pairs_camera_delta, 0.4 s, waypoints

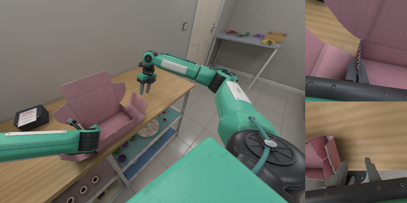R -51 -60 707, -20 83 52, 70 -25 67, 40. L -350 162 593, -54 9 83, 71 -49 51, 2. Base. Head -34 43. Camera 565, 0 -73 -68

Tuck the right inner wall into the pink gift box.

R: position x=-31 y=+62 z=+22 rotation rx=-7.7 ry=-5.5 rz=+5.9 | L: position x=-2 y=+4 z=+3 rotation rx=+1.5 ry=-1.3 rz=+1.2 grip=-2
